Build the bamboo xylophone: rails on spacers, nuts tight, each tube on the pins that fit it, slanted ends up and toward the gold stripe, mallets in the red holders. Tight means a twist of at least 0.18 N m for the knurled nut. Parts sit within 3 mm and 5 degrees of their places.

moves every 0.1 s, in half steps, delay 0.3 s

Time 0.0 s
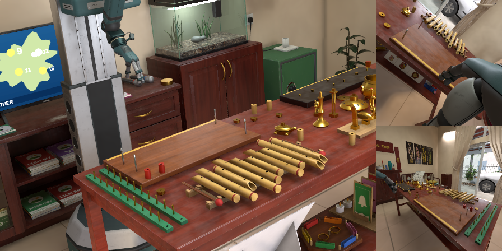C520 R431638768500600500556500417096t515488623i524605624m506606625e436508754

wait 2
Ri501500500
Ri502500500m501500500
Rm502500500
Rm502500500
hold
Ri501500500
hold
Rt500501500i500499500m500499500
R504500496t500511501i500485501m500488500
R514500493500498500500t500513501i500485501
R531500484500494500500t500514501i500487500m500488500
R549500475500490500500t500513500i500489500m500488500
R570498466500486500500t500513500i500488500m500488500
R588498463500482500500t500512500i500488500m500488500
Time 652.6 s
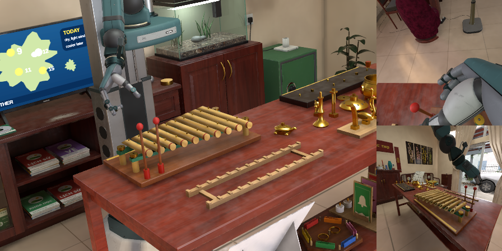C520 R439623645559564450419541458087t515493624i520601625m505588625e433507735

R502500500500498502500t500514501i501487501m500490500
R502500500500496504500t500516501i500484501m500488500
R506500498502492506500t500514501i500486501m500488500
R508500496501486510500t500512500i500488500m500488500
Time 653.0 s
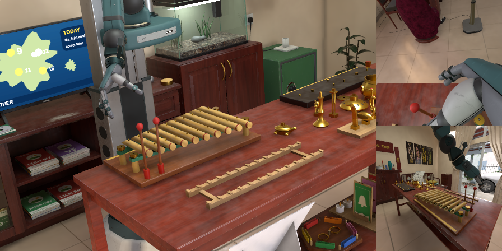C520 R439623645559564450419541458096t515488623i524605624m506605625e433507735

R512500495501480516500t499513500i500488500m500488500
R516500495501474520500t500512500i500489500m500488500
R520502495503470522500t500511500i500488500m500488500
R520502495503470524500t500509500i500495500m500488500
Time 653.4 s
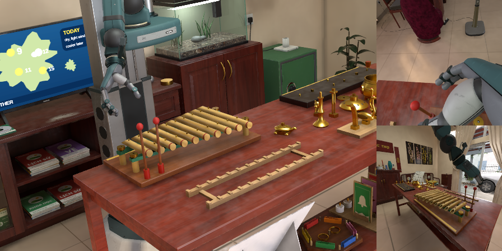C520 R440623645558567455420536452064t515508625i524585626m506588625e433507734

R520502493503468524500t500502500i500495500m500495500
R522500495501468522500t500503500i500497500m500496500
R522500495501468522500t500501500i500498500m500499500
R520502495501468522500t500506499i500497499m500496499
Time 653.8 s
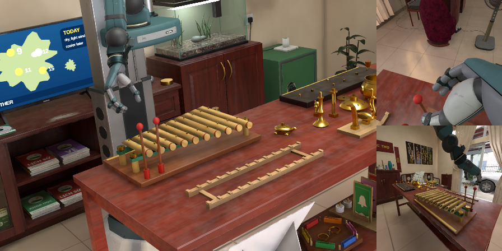C520 R444624644555577468427525436038t515521625i524574626m506573625e435507734

R520502495501468522500t500501500i500499500m500499500
R522502495501468522500t500501500
R524502495501468522500
R522502495501468522500
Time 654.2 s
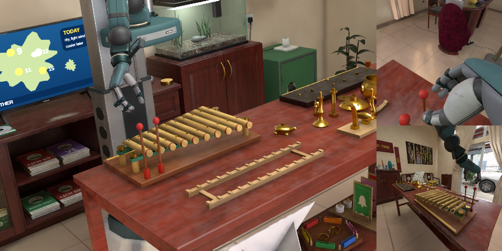C520 R448625644547586480440514421031t515524624i524570625m506570625e437508733

R522500495501468522500
R522502497501468522500
R524502497501468522500
R522502497501468522500
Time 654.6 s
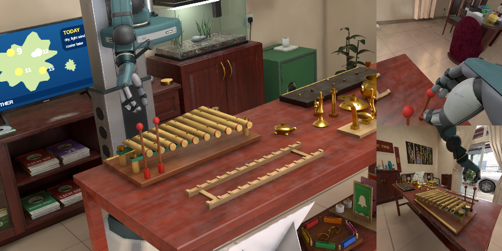C520 R452625643536593490459507409032t515523624i524570625m506570625e439509733

R522502497499468522500
R524502497499468520500
R524502499499468520500
R524502499499468522500
